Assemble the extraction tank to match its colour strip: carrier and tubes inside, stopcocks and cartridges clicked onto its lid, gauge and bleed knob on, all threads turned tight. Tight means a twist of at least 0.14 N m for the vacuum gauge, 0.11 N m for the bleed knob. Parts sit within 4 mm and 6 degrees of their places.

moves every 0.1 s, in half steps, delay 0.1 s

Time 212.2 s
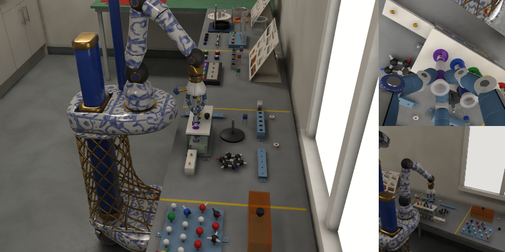C533 R504738640500600499512501599010t500485647i510506646m489507646e448625673

Rt500499500i501500500m500500499
Rt500499500i501500500m499500500
Rt500498499i501501499m499501499
Rt500498499i502501499m498501500
Rt500495499i506504500m495503500
Rt500495500i508504501m494503501
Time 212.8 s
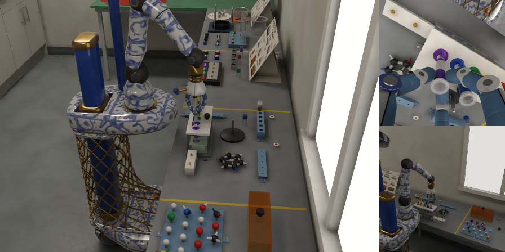C533 R504737640500600499512501599016t500482646i512507645m487508645e448625673

Rm495503501
Rm496502501
R500496500i502501500
R500476500
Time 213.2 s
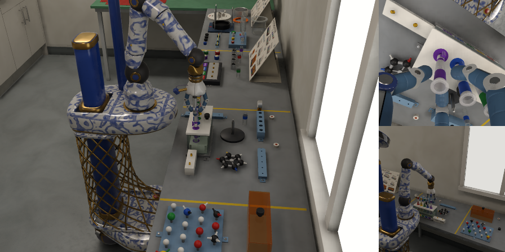C533 R504737640500600499512501599029t500477646i519511647m481511646e448625673

R502450498
R505426488
R510412469
R521426438
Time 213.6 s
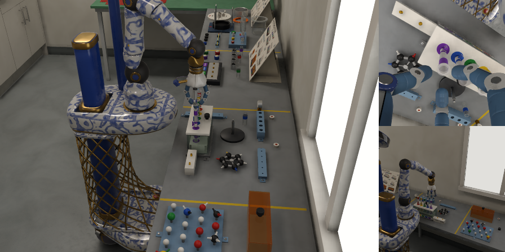C533 R505722637500600499511501599030t500477646i520512646m480511646e440624673

R533450409
R539478390502502500500
R540498380
R540514378
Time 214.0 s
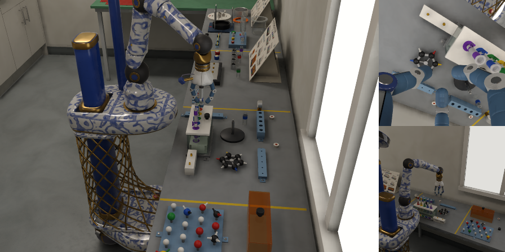C533 R511715618500600500512500599030t500477646i520512646m480511646e452626671

R540526380
R537540387e595554440
R532550399
R521552434
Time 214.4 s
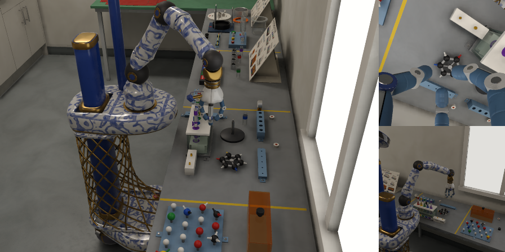C533 R520723590499600501512499599030t500477646i520512646m480511646e478638656

R510546469
R503526490
hold
R500500500500500500500
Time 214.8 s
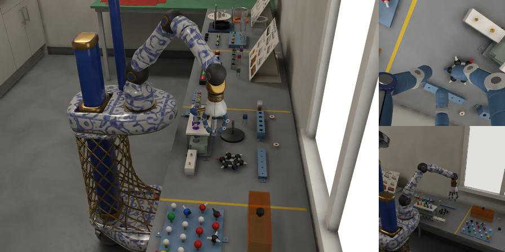C533 R521729586500600500512500599030t500477646i520512646m480511646e482642652

hold
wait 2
B500497500
B500492500
B500485500
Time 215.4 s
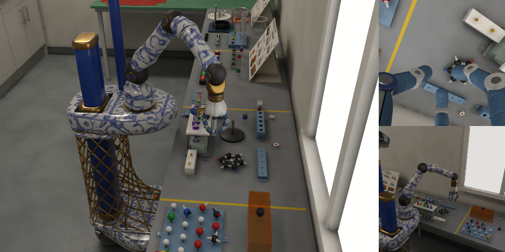C533 R521729586500600500512500599030t500477646i520512646m480511646e482642652

B500479500
B500474500
B500469500
B500464500
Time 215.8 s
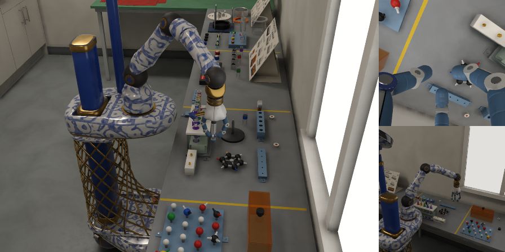C533 R520729577500600500512500599030t500477646i520512646m480511646e481642643

B501460501
B501455501
B500452500
B500449500
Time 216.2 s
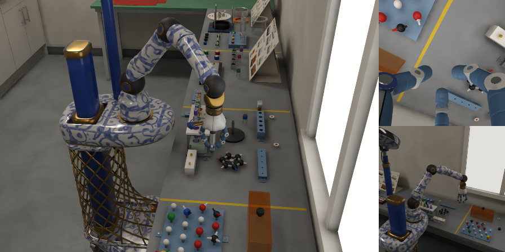C533 R519729560500600500512500599030t500477646i520512646m480511646e479642626

B500448500
B501446500
B501445500
B500444501
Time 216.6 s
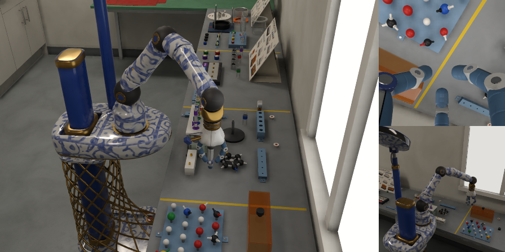C533 R516729537500600500512500599030t500477646i520512646m480511646e476642603

B500445501
R498500500 B500446500
B501447500
B501450500
